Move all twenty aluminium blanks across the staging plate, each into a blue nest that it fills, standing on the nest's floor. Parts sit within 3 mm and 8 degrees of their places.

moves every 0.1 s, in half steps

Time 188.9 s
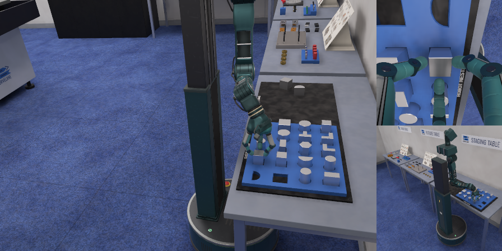C530 R558698534500600500430500571041t500470652i527515652m478513652e554648612

R547472524500486500500t500490500i508505500m489506500
R572488538500478500500t500488501i511506501m486508501
R592498554500470500500t500491500i508505500
R604500568500464500500t500495500
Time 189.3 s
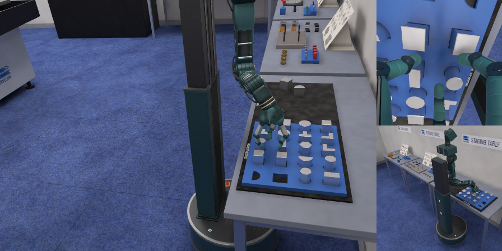C530 R572694542500600500419500559065t500459653i536521653m466520652e554649618

R605500578501460499500m497502500
R603500584501458499500
R597502592501456499500
R591502598501454499500
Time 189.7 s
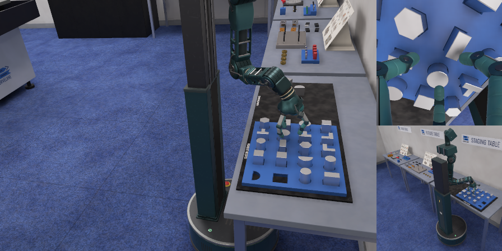C530 R594694560499600500405499532070t500457652i537522652m463521652e550648625

R587500602500452497500
R583500607501452496500
R576500611503450497500
R572500612503450497500
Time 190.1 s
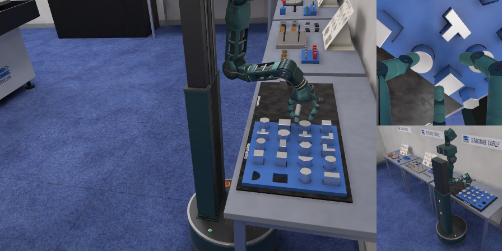C530 R611694583499600499400499496070t500457652i537522652m463521652e544647625

R568500617501450499500
R562500620503450500500
R555500621503450500500
R551500625504452499500
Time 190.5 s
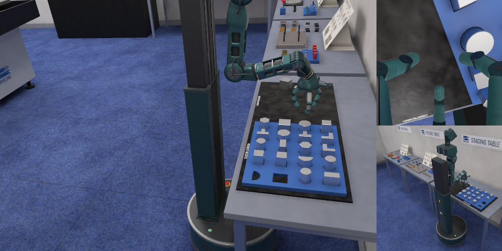C530 R624694608499600499408499460070t500457652i537522652m463521652e546648618

R545500628504456499500
R538500630503458497500
R531500631501458499500
R522500634503460500500
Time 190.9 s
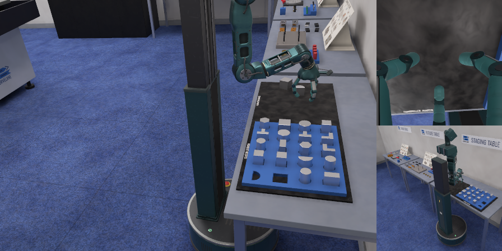C530 R632694636500600498426499433070t500457652i537522652m463521652e555649616

R515500636503462500500
R507500636503464500500
R498500636503464500500
R491500634503466500500
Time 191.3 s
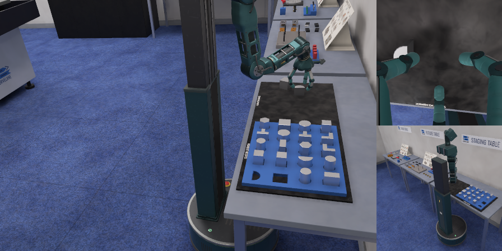C530 R633694665500600499447499415070t500457652i537522652m463521652e566648622

R483500632503468500500
R476498630503470500500
R470498622503474500500
R470500608503478500500
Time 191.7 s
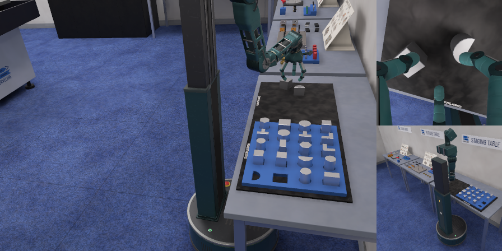C530 R628694692500600499467499406070t500457652i537522652m463521652e573645633

R475504579503482500500
R485508550503488500500
R492508526
hold
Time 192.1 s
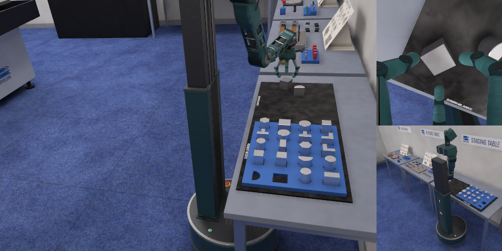C530 R624696705500600500476500403070t500457652i537522652m463521652e575643639

hold
R501512499
R501526499
R501538499
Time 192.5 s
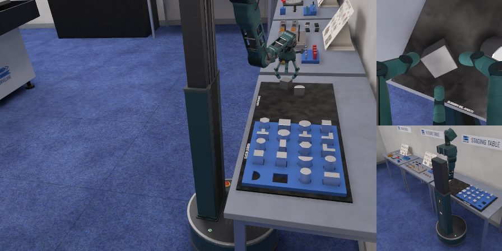C530 R624698705500600500476500403070t500457652i537522652m463521652e575643639

R500542500
R500536500500498500500
R500524500
R500510500
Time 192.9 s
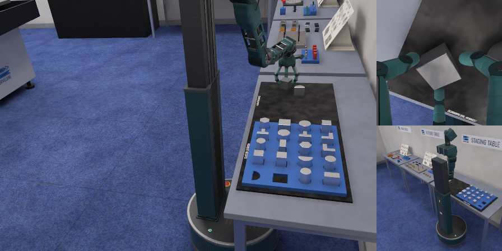C530 R624706705500600500477500403070t500457652i537522652m463521652e576643639

hold
hold
R500500500
Rt500503500i498499500m502499500
Rt500508500i493496500m507496500
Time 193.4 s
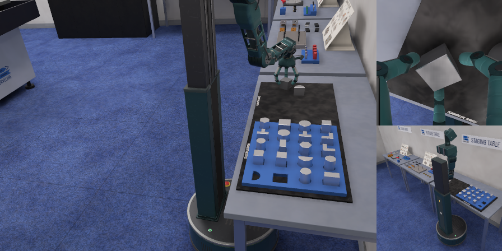C530 R624706705500600500477500403068t500458652i537521652m463521652e575643639

Rt500512500i490494500m510494500
Rt500512500i490494500m510494500
Rt500503499i497498499m504498499
Rt500509496i491495496m513492495
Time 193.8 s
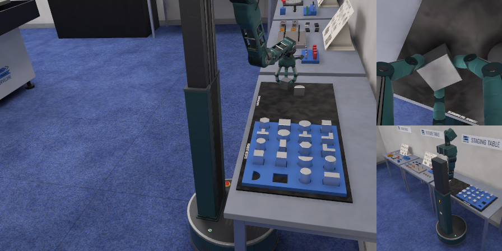C530 R624706705500600500477500403055t500464653i529517652m468519653e576643639

Rt500517493i482490492m523487490
Rt500520493i480489491m525486489
R500496500
R500476500i482490492
R501452499
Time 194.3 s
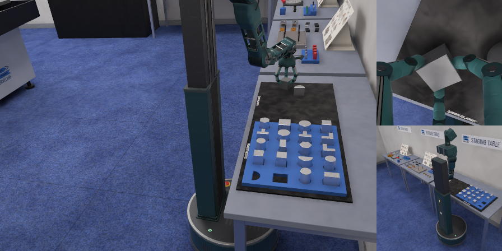C530 R624705705500600500477500403052t500465652i527515651m469518652e575643639

R507430487500502500500
R514420469500504500500
R526432442500508500500
R536456415499512501500
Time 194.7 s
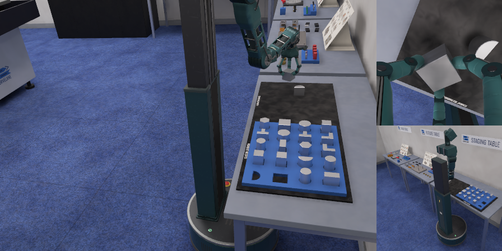C530 R627690698500600500474501404052t500465652i527515651m469518652e575644636

R540480388499516501500
R541492372500518500500
R537498365500518500500
R531498365500518500500m523485489
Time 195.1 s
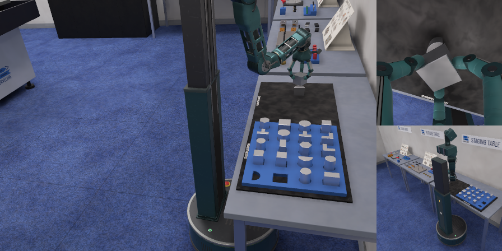C530 R636687672500600501462501408052t500465652i527515651m469518652e572646626

R523500363497520500500m523485489
R517500363497520500500t500519493m523485489
R511498363497522500500i483490493m523485490
R504498361499522499500m523485490
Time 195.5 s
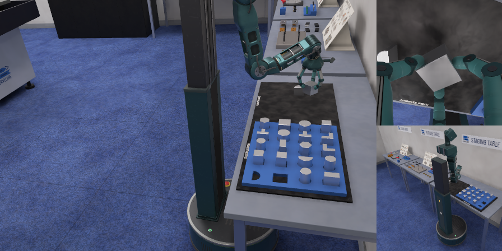C530 R640687643500600501448501415052t500465652i527515651m469518652e568647618

R499500359499522501500m523485490
R494500360499522501500m523485490
R487498362497522500500m523484490
R480498363497522500500m523484490
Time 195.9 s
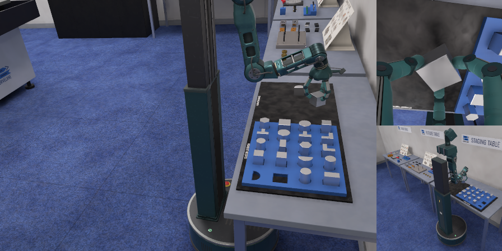C530 R639688613500600501435501424052t500465652i527515651m469518652e565648613

R475498363497524500500m523484490
R470500362499524501500m523484489
R465500365499522501500m523484489
R459498367497520500500m522484489
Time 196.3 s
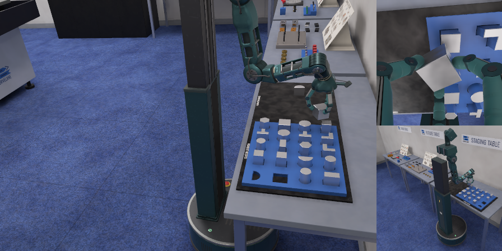C530 R633688584500600501423501436052t500465652i527515651m469518652e566647608

R449498369497520500500m522484489
R444498372499520501500m522484489
R437498376499520501500m522484489
R432498378499520501500m522483489
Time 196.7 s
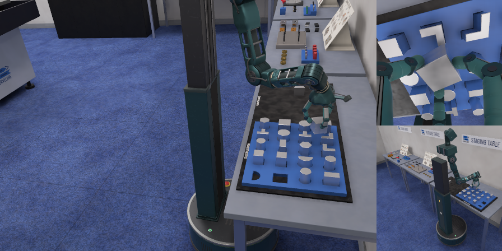C530 R621688557500600501414501449052t500465652i527515651m469518652e567646599

R425498382499520501500m522483489
R417498388499518501500m522483489
R410498392497516500500m522483489
R406496396499516501500m522483489
